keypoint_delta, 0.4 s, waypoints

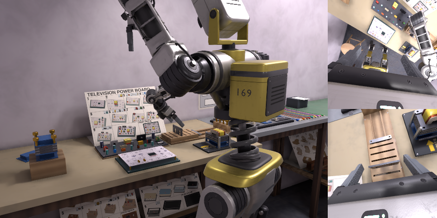R 59 392 1430, 60 74 31, 46 0 -89, 110. L -89 -3 1164, 0 100 0, 70 0 72, 110. Base. Camera 489, 0 22 98, 100 2 0

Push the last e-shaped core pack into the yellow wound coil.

R499528500 L500500500 B500500500
